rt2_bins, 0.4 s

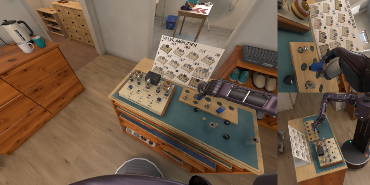R 535 -346 113, 3 -37 -93, 100 7 0, 21, tips 13 22 104, 20 56 105, 5 56 105, -8 34 49, -18 33 44. Base. Head 5 52. Camera 126 3 615, 61 5 -79, 8 -100 0

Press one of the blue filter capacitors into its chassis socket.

0 132 156 186 128 127 143 233 128 128 128 128 128 128 128 128 128 127 129 127 128 129 128 128 128 128 128 128
